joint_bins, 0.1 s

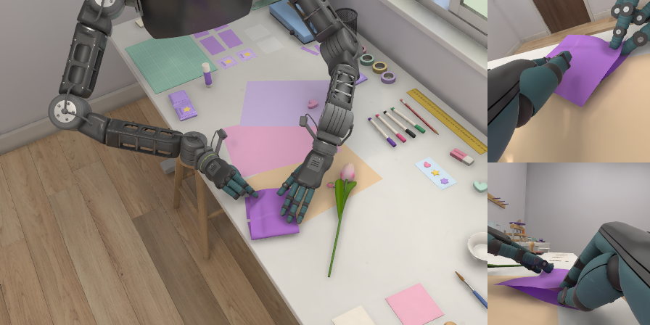R joints 39 39 -77 102 -52 -42 136, 581 -32 758, 60 57 -56, 75 -16 65, 0, tips 14 39 125, 16 52 126, 6 43 68, -10 41 61. L joints 36 24 -37 82 59 -59 -17, 616 86 727, 0 -20 -98, -70 70 -14, 30, tips 55 -104 74, 27 -145 95, 5 -153 102, -17 -142 101. Torso joints 302. Base. Camera 1622 -254 1953, -69 14 -71, 30 95 -11

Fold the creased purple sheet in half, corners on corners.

128 128 128 128 128 128 128 1 128 128 128 128 128 128 128 128 128 128 128 128 130 129 125 129 122 128 125 80 128 128 128 128 128 128 128 128 128 128 130 130 128 128 128 128
